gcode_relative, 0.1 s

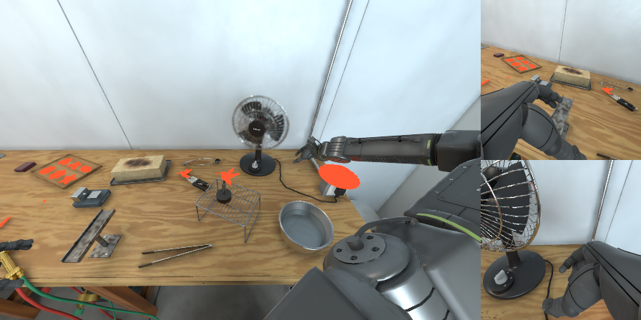R 429 -565 962, 53 32 -79, 53 -85 0, 28, tips 12 11 104, 12 67 105, 5 37 63, -8 33 56, -18 33 51. L 486 238 1011, 4 -74 -67, -100 -6 0, 78, tips 13 6 104, 20 -85 105, 5 -84 106, -8 -34 55, -18 -33 50. Base. Head -36 38. Camera 122 -51 1375, 64 -46 -61, -58 -81 0

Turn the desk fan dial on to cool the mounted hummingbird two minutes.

T1 G91 G1 X9.9 Y0.8 Z-8.7
T2 G91 G1 X0.0 Y0.0 Z0.0 A0.0 B0.0 C0.0 S77.8
